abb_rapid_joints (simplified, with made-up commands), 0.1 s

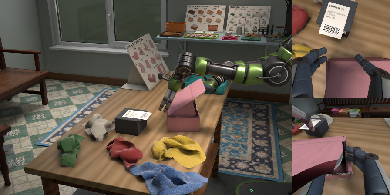R joints -17 -13 98 54 -33 50, 519 -59 877, 87 1 -49, 2 -100 0, 0, tips 0 3 140, 12 17 145, -12 18 145. L joints -8 20 78 37 -76 82, 633 91 894, 43 2 -90, -8 -100 -6, 70, tips 0 44 145, 12 -43 147, -12 -44 146. Torso joints 668. Base. Camera 618 1442 1466, 7 -93 -37, -100 -6 -2
T_ROB_R: MoveAbsJ [-17.1,-12.7,97.5,53.6,-32.7,50.5], v10, fine, tool0;
T_ROB_R: g_MoveTo 0.0;
T_ROB_R: Set_thumb [0.0,3.5,140.3];
T_ROB_R: Set_index [11.5,16.7,145.2];
T_ROB_R: Set_middle [-11.5,17.9,145.0];
T_ROB_L: MoveAbsJ [-7.5,19.6,77.6,37.1,-76.2,81.8], v10, fine, tool0;
T_ROB_L: g_MoveTo 70.4;
T_ROB_L: Set_thumb [0.0,44.1,145.2];
T_ROB_L: Set_index [11.5,-43.2,146.7];
T_ROB_L: Set_middle [-11.5,-43.5,146.4];
Set_torso [668.3];
Set_base [0.0,0.0,0.0];

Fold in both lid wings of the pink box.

T_ROB_R: MoveAbsJ [-16.9,-12.5,97.2,53.4,-33.4,51.0], v20, fine, tool0;
T_ROB_R: Set_thumb [0.0,22.2,127.5];
T_ROB_R: Set_index [11.5,-6.2,136.7];
T_ROB_R: Set_middle [-11.5,-1.0,136.1];
T_ROB_L: MoveAbsJ [-9.6,18.8,74.4,37.5,-70.6,80.1], v200, fine, tool0;
T_ROB_L: g_MoveTo 69.9;
T_ROB_L: Set_thumb [0.0,44.3,145.2];
T_ROB_L: Set_index [11.5,-43.1,146.7];
T_ROB_L: Set_middle [-11.5,-43.2,146.4];
Set_base [0.2,0.0,0.0];
